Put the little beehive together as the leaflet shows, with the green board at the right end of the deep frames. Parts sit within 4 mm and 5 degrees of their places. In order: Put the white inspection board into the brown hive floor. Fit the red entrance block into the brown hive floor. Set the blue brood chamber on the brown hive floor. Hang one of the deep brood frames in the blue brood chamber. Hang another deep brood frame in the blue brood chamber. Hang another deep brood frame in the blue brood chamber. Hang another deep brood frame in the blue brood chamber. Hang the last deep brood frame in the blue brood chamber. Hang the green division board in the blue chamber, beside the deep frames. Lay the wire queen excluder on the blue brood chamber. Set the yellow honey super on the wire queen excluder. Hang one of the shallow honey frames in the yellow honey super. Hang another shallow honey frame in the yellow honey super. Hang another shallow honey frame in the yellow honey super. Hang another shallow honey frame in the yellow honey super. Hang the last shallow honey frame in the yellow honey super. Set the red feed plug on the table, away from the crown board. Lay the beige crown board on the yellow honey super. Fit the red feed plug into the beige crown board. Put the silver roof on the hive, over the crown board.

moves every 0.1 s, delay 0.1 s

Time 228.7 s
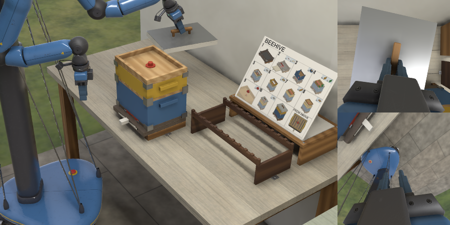C533 R416787727501600499506499400028e336736725 L520768857538591515538500408018e420735839

L488458469500514500500
L486473463500516500500
L485487459500517500500
L483496458500517500500
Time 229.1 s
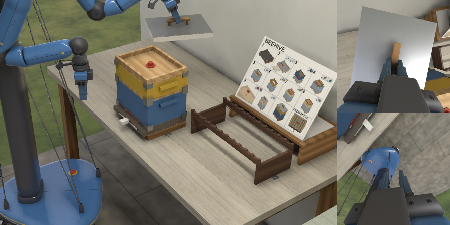C533 R416786727501600499506499400028e336736725 L515752844541591507518500402018e420736836

L484497459500518500500
L484498459500518500500
L484498459500518500500
L483498459500518500500
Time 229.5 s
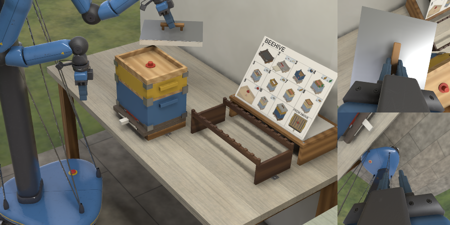C533 R416786727501600499506499400028e336736725 L507751826541591496491500400018e415738832

L483498459500518500500
L484497459500518499500
L484497460500518500500
L483498460500517500500
